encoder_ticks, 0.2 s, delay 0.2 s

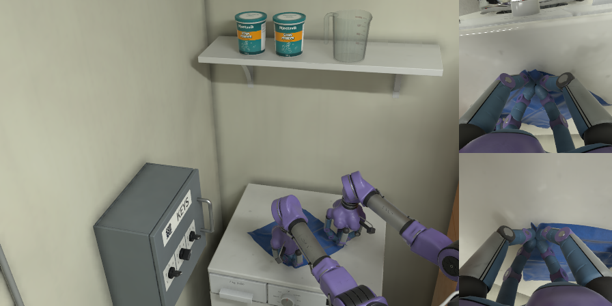R joints 45 -13 55 134 112 97, 759 -105 870, 17 3 -98, 57 81 12, 6, tips 0 -13 178, 11 1 177, 0 12 177, -10 0 176. L joints 47 -10 54 39 -111 -53, 764 101 871, 15 -19 -97, 11 98 -17, 5, tips 0 14 178, 12 -1 177, 0 -11 177, -10 1 176. Camera -308 838 2087, 77 -37 -51, -46 -88 -6
2565,1895,2678,3577,3317,3150,6,0,-13,178,11,1,177,0,12,177,-10,0,176,2579,1937,2658,2490,790,1444,5,0,14,178,12,-1,177,0,-11,177,-10,1,176

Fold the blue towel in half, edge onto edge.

2568,1898,2674,3581,3316,3150,25,0,-25,179,22,0,179,0,23,179,-22,0,179,2576,1935,2664,2490,786,1448,26,0,25,179,23,0,179,0,-23,179,-22,0,179
